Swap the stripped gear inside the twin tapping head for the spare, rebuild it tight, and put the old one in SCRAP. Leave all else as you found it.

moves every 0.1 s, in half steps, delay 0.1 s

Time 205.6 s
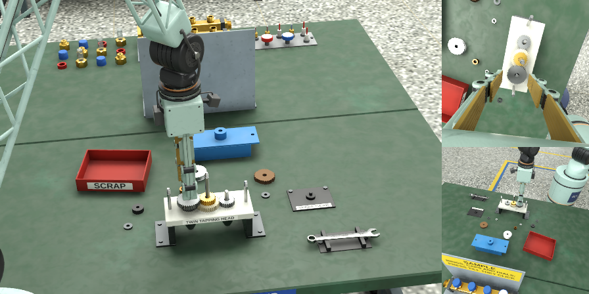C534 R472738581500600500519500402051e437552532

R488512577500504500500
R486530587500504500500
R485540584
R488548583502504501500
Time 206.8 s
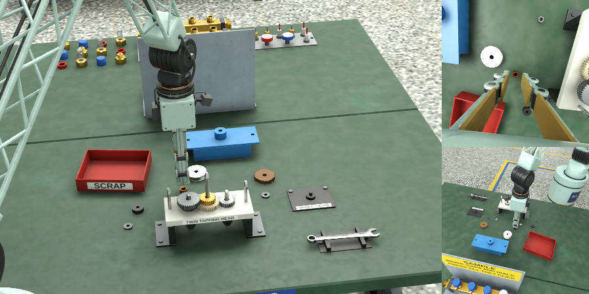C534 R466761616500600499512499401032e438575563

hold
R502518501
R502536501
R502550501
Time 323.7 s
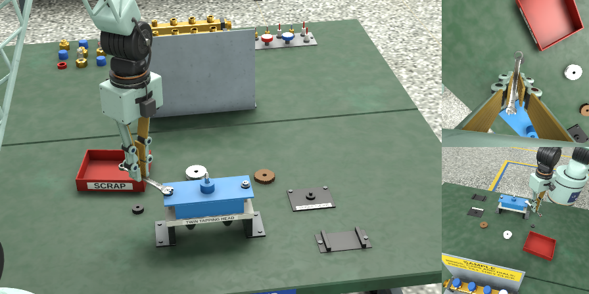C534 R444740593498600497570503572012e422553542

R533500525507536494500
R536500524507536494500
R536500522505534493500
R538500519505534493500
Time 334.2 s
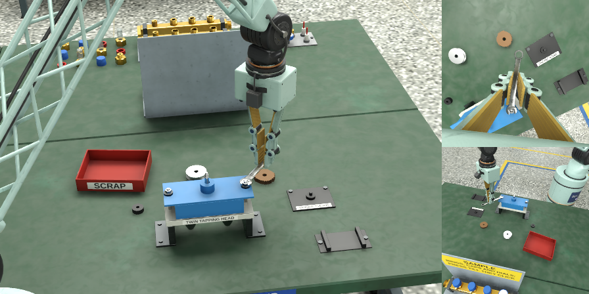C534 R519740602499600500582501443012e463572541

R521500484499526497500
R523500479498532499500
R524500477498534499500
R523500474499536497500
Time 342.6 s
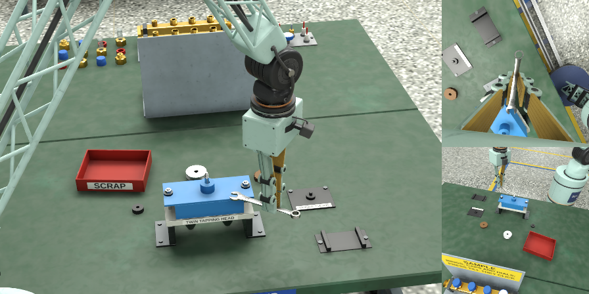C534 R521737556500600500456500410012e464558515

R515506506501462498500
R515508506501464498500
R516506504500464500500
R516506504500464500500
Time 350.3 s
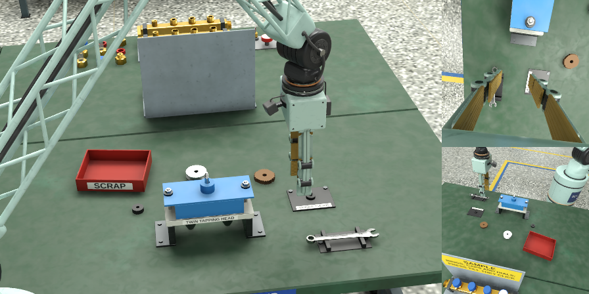C534 R534739586502600500489501599068e468570533

R419490566
R419494568
R419500568
R419506568
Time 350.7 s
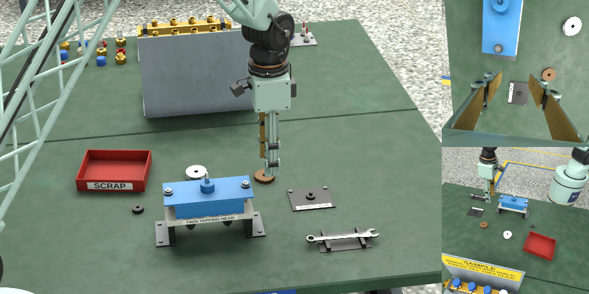C534 R517737600502600499489501599068e458568541

R419510568
R419512568
R419518568
R422524564
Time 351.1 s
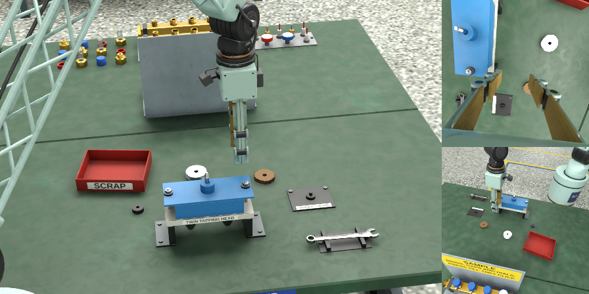C534 R499739615501600499490501599068e449570551

R424534565
R425542561
R432552555
R442564546
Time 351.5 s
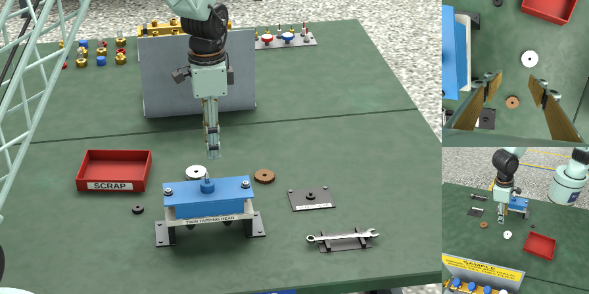C534 R482747629501600499489501599068e441576562

R459568536
R478556519
R493536506
hold
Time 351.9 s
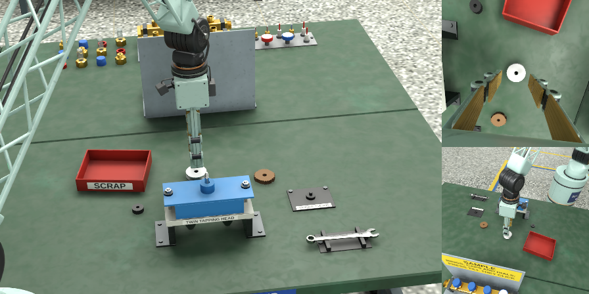C534 R474760635501600499489502599068e440584570

hold
hold
hold
R500502500
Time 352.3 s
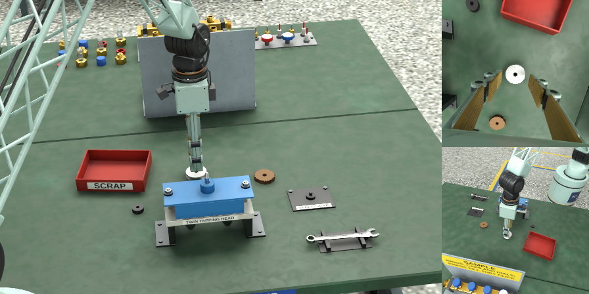C534 R474761635500600500489500599068e441583570

R500504500
R500516500
R500532500
R498548499
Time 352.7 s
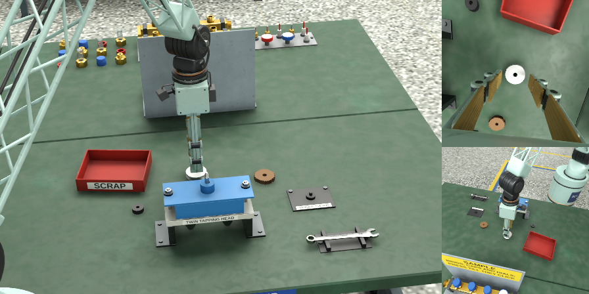C534 R474763635500600500489500599068e442586571

R498552499
R500534500
hold
R501498498
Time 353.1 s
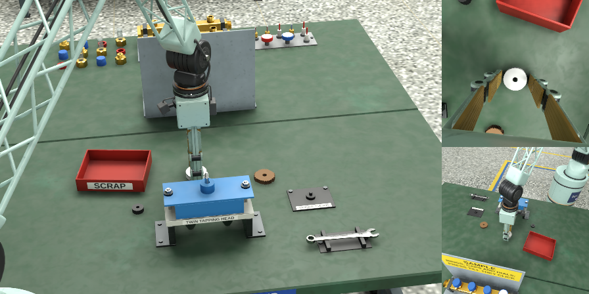C534 R474771635500600499489501599068e443590575

hold
hold
hold
R500500500500500500460
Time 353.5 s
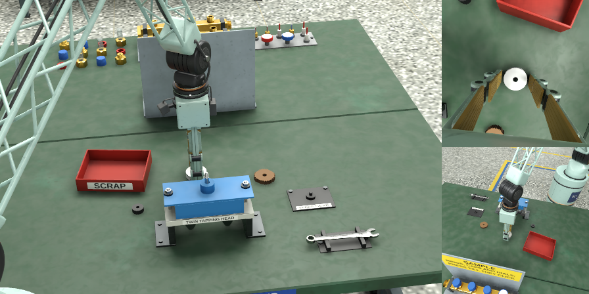C534 R474771635500600500489500599068e443590574

R500500500500500500460
R500500500500500500460
R500502500500500500460
R500502500500500500490
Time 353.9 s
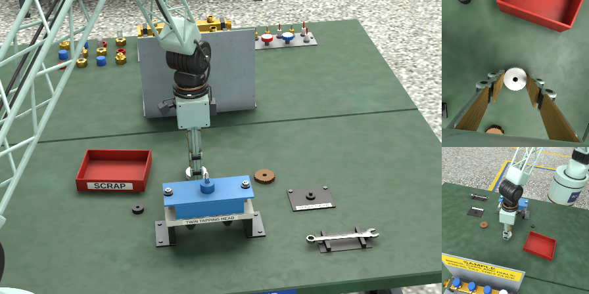C534 R474771635500600500489500599054e443590574

R500502500500500500490
R500494500500500500490
R500484500
R500462496
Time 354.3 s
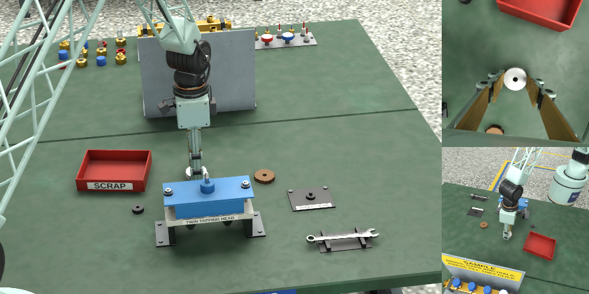C534 R474770635500600500489500599054e443589574

R502436490
R504416478
R507412464
R508418450
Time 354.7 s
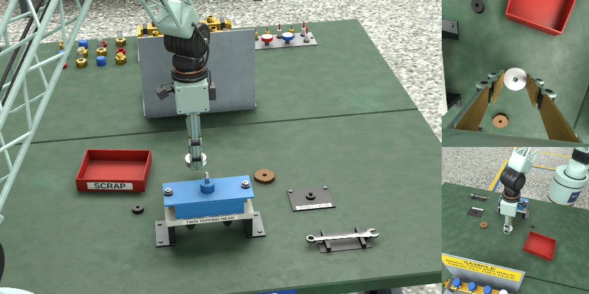C534 R475754630501600501489499599054e440577564

R511422438
R511428431
R513436426
R513442421
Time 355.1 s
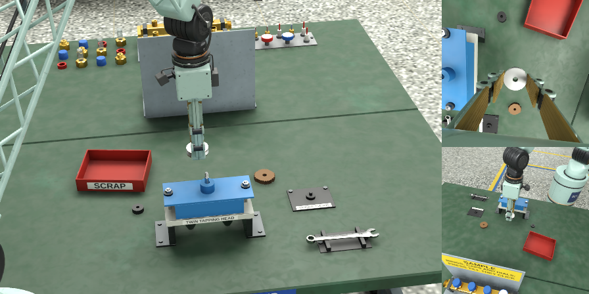C534 R478738616501600502489498599054e438563549

R515446416
R516452414
R516458412
R515464409
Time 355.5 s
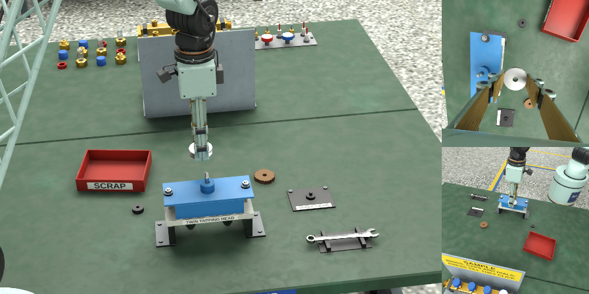C534 R481727597500600502489498599054e437553533

R514472411
R514484424
R510500446
R506510472
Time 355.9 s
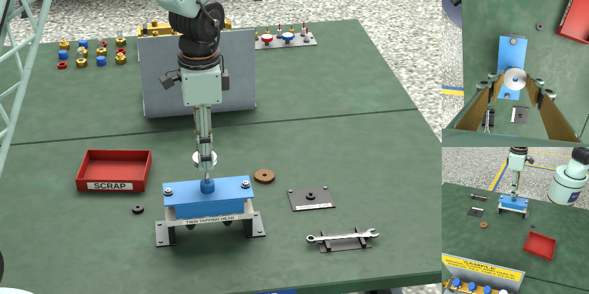C534 R484723581500600502490498599054e437547522

R504508491
hold
hold
hold
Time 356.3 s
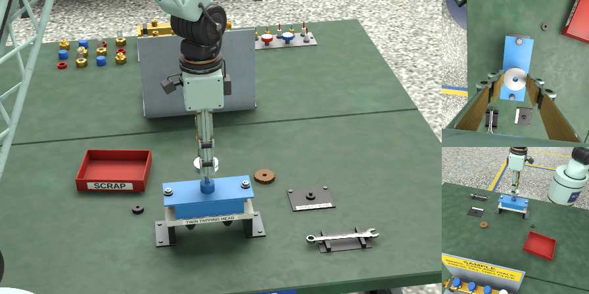C534 R484724580500600500489500599054e437548523

R500508500
R498514499
R500516500
R500516500
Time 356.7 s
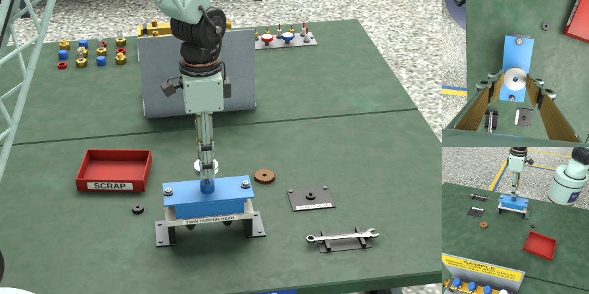C534 R484727580500600500489500599054e438549524

R500522500
R500528500
R500528500
R500524500
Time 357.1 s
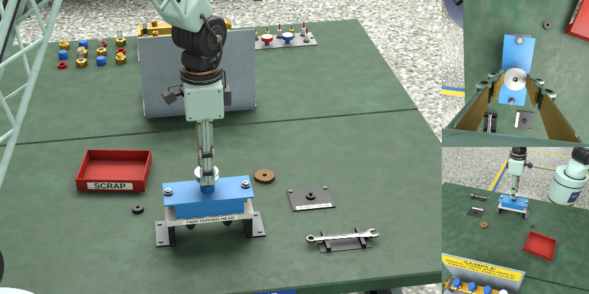C534 R484732580500600500489500599054e441551527

R500518500
R500510500
R500504500
hold
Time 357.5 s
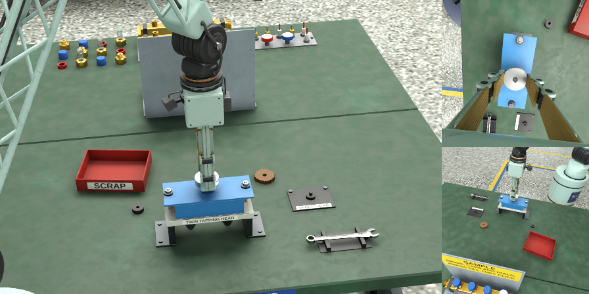C534 R484735580500600500489500599054e442553529

hold
R500502500500500500514
hold
hold
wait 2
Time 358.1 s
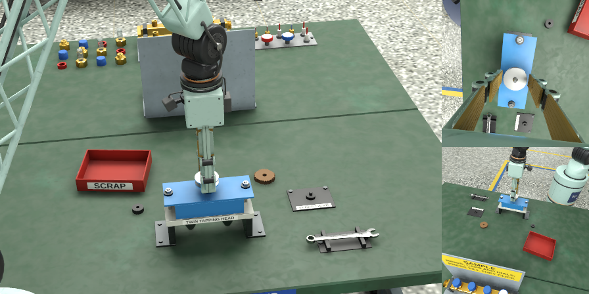C534 R484735580500600500489500599068e442553529

hold
R500492500
R500478500
R500462500
R500454500
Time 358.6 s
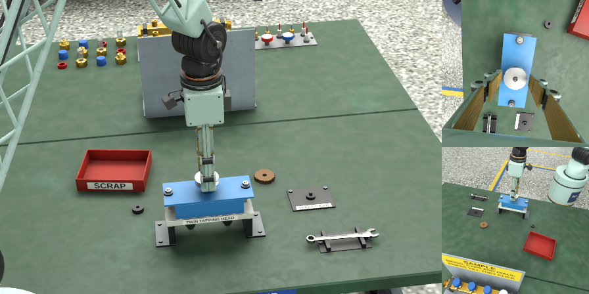C534 R484732580500600500489500599068e440550526

R488460504499500502472
R469478514
R445500526
R423516535
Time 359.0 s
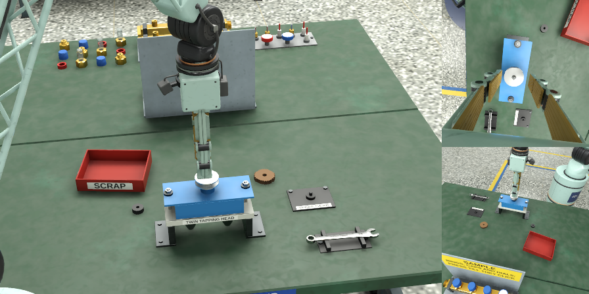C534 R480725582500600500489500599059e434548525

R411526537
R409534538
R413542538
R416552536
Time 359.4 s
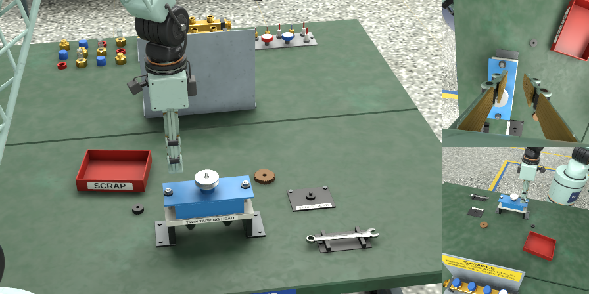C534 R461731589501600499489501599040e426550534

R421562534
R426570532
R439580526
R452588520
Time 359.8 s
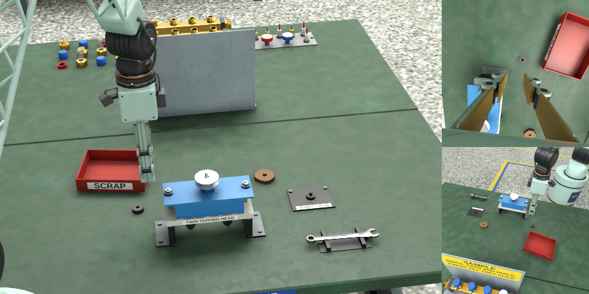C534 R444745597501600499489501599040e421558549

R469580514
R486562508
R497538501504500501500
hold
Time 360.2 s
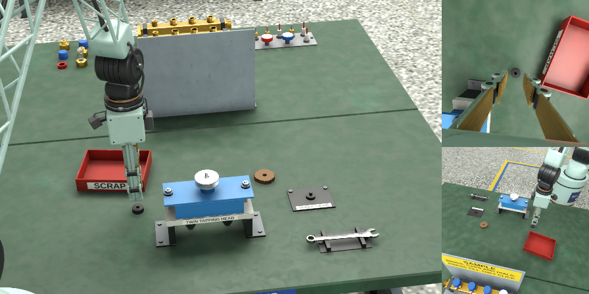C534 R438761599500600499489501599040e423567560

hold
hold
hold
R500518500
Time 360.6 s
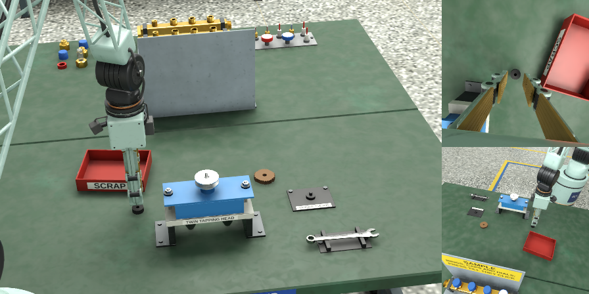C534 R438762599500600500489500599040e423567560

R500534500
R499548502
R500546500
R500532500
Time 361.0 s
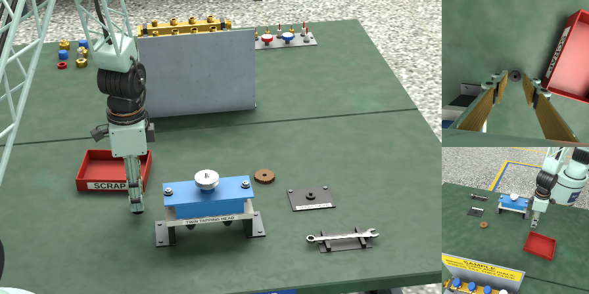C534 R438769599500600500489500599040e426573566

hold
hold
hold
hold
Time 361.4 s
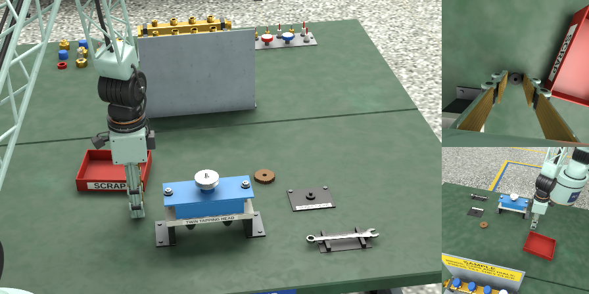C534 R438772599500600500489500599040e426574567

hold
R500500500500500500460
R500500500
hold
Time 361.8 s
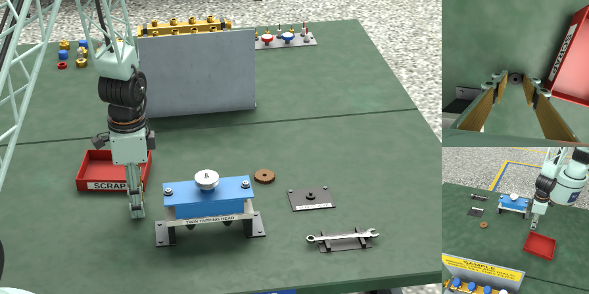C534 R438772599500600500489500599040e426574567

hold
hold
hold
R500494500
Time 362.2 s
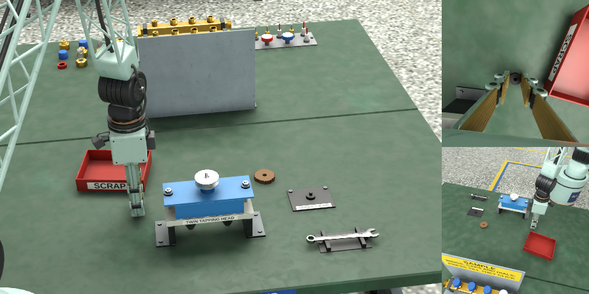C534 R438772599500600500489500599028e426574567

R500482500
R501462498500496500500
R503438499500488500500
R508420497500484500500
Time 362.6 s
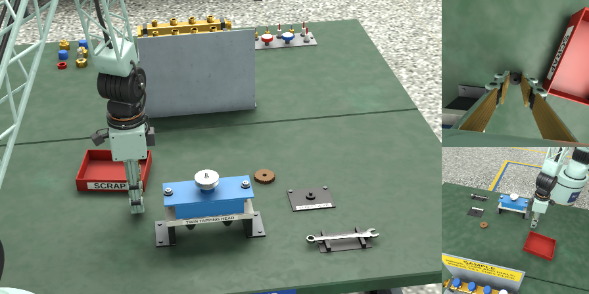C534 R438766599500600501487500599028e424568561

R517410494497484501500
R528410489497484501500
R538414484497482501500
R549422478498482499500
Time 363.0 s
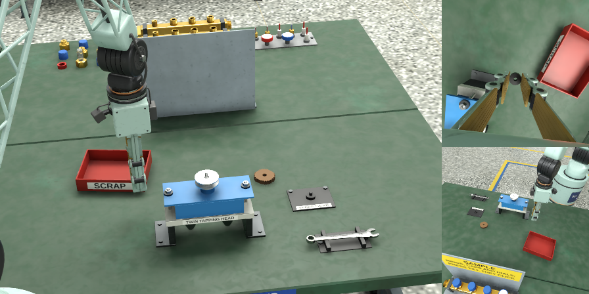C534 R443747597500600501474499597028e422555546

R561430476498484499500
R569438471498484499500
R574450468498482499500
R581460467498482499500
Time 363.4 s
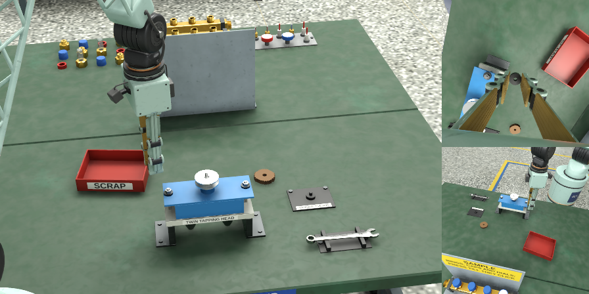C534 R456732591499600501462499592028e426548532

R586470464499484497500
R587480462497484497500
R583486463497484497500
R572492469497482497500
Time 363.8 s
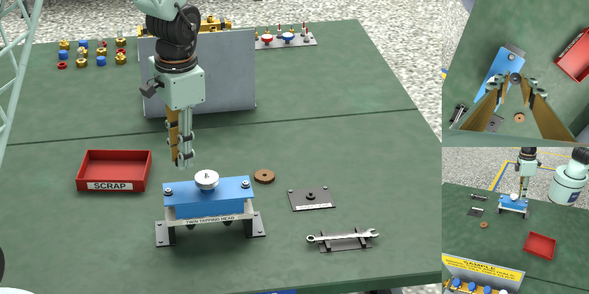C534 R474725584499600501450498587028e434547524

R553498478499482497500
R532502489500488496500
hold
R503502499499498497500
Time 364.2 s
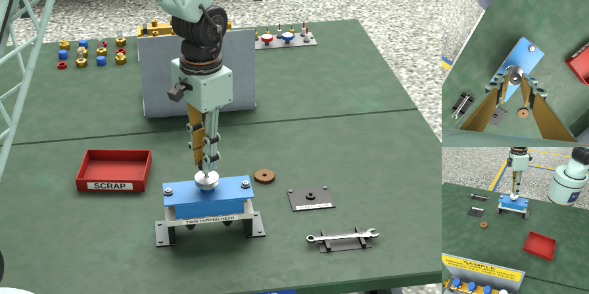C534 R484725580499600501441499581028e438548523

hold
hold
R500508500
R500516500
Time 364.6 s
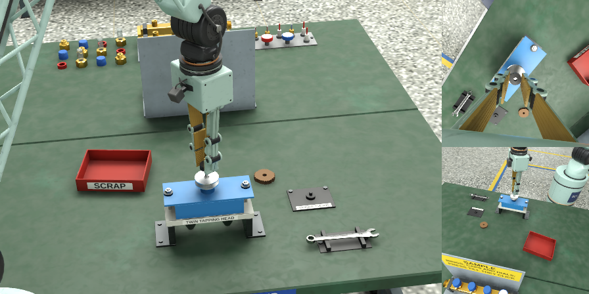C534 R484725580500600500441500580028e438548523

R500520500
R500518500
R500514500
R500512500
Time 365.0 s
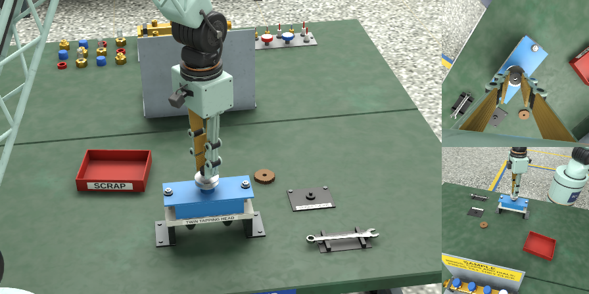C534 R484729580500600500441500580028e440550525

hold
hold
R500504500500534500500
R500504500500568500500
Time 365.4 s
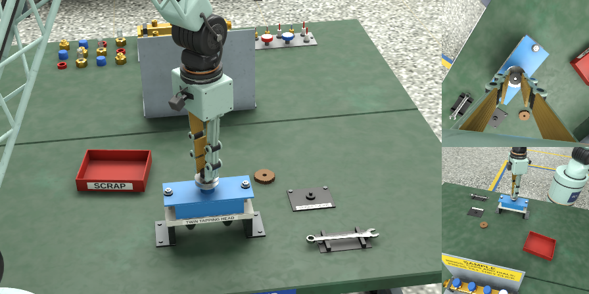C534 R484730579500600500443500582028e440550526

R500504500500580500500
R499504502500580500500
R500504500500580500500
R500504500500580500500
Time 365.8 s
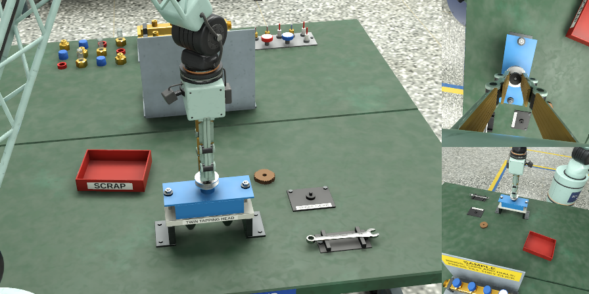C534 R484730579500600500499500600028e440550526

R500504500500582500500
R500504500500582500500
R500504500500580500500
R500504500500580500500
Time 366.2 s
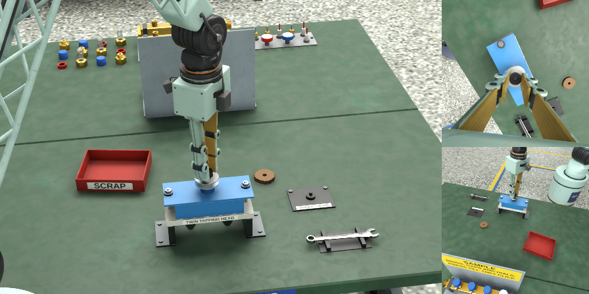C534 R484730579500600500557500582028e440550526

R500504500500582500500
R500504500500580500500
R500504500500580500500
R500504500500580500500
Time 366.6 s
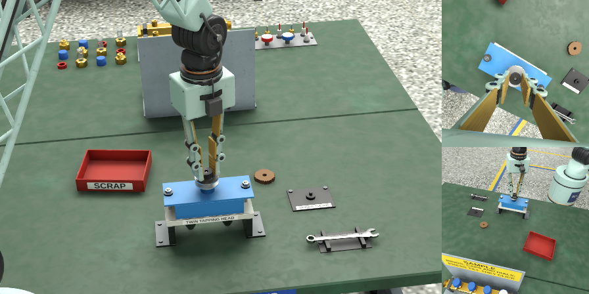C534 R484730579500600500594500535028e440550526

R500504500500582500500
R500504500500582500500
R500504500500580500500
R500504500500580500500
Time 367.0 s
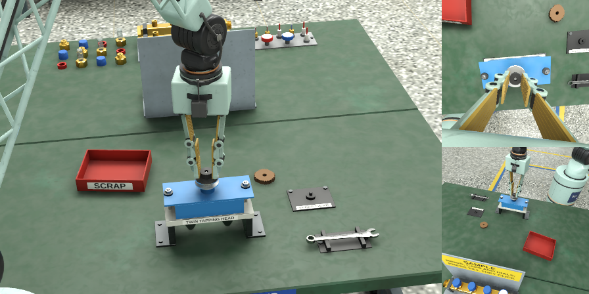C534 R484730579500600500597500475028e440550526

R500504500500580500500
R500504500500580500500
R500504500500580500500
R500504500500580500500
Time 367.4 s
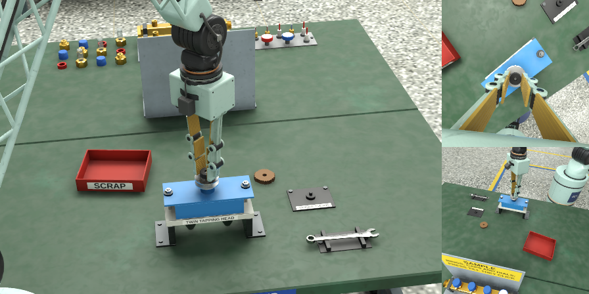C534 R484730579500600500565500424028e440550526

R500502500500580500500
R500502500500580500500
R500502500500582500500
R500500500500582500500
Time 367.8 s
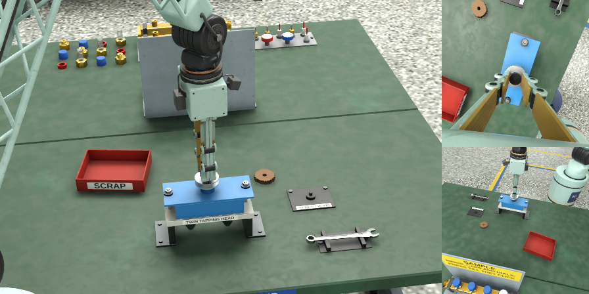C534 R484730579500600500510500401028e440550526

R500500500500580500500
R500500500500578500500
R500500500500578500500
R500498500500580500500
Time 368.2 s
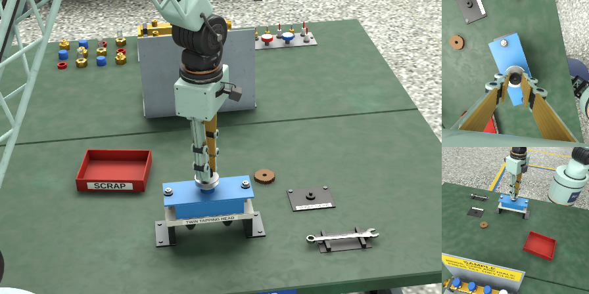C534 R484730579500600500451500413028e440550526

R500498500500578500500
R500498500500578500500
R500496500500580500500
R500496500500578500500
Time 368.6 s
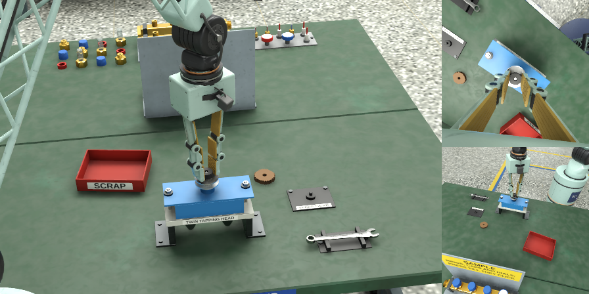C534 R484730579500600500410500456028e440550526

R500496500500578500500
R500496500500580500500
R500494500500580500500
R500494500500568500500
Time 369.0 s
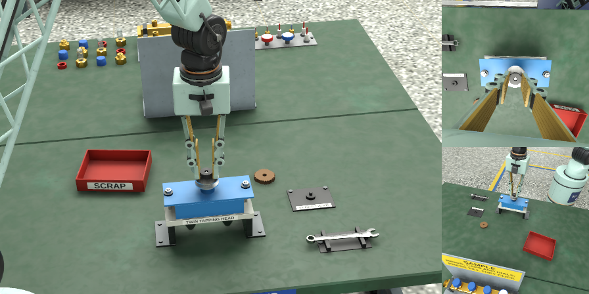C534 R484730579500600500401500515028e440550526

R500494500500550500500
R500494500500530500500
hold
hold
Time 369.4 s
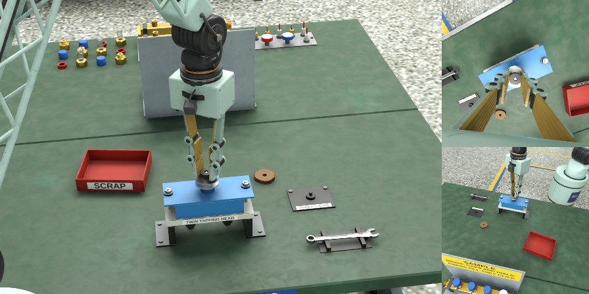C534 R484730579500600500411500546028e440550526

R500492500500500500511
hold
hold
R500498500
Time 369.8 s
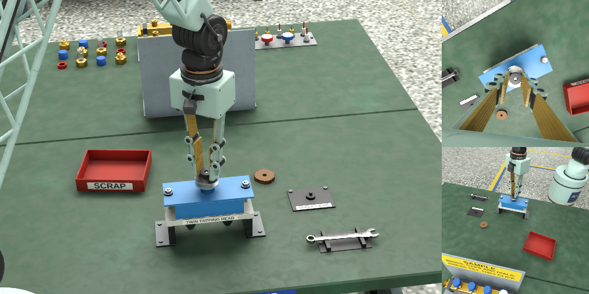C534 R484729579500600500411500546040e439550525

hold
R500502500500478500500
R500500500500446500500
R500500500500426500500
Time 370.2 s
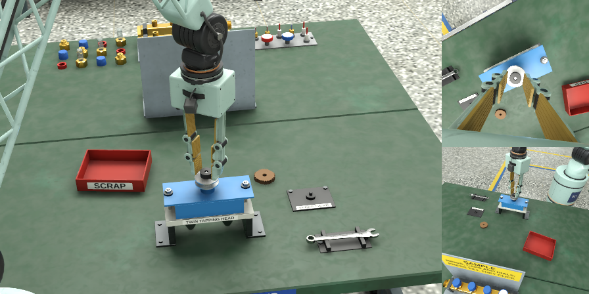C534 R484729579500600500406500535039e440550526

R500500500500420500500
R500500500500418500500
R500500500500418500500
R500502500500420500500
